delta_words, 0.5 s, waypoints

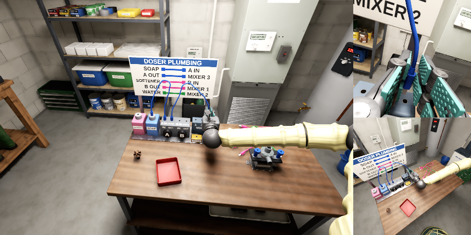R 175 568 746, 9 12 99, 100 1 -9, 15. Camera 731, 0 63 78, 100 0 0

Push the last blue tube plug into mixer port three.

R right 2 down 6 near 2 close 15
